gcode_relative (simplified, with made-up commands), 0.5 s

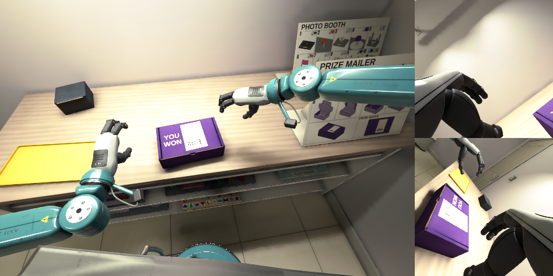R 556 -51 153, 28 25 -93, 8 96 28, 66, tips 15 6 124, 21 87 126, 4 87 126. L 421 266 155, 76 8 -64, -62 -17 -76, 56, tips 15 -11 125, 21 -82 125, 4 -82 125. Base. Head 5 54. Camera 152 6 563, 58 5 -81, 8 -100 0

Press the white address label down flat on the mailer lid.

T1 G91 G1 X-0.5 Y-26.1 Z0.7 A2.1 B0.0 C-2.1 S66.7
T2 G91 G1 X0.3 Y1.5 Z-0.3 A0.0 B0.0 C0.0 S55.8
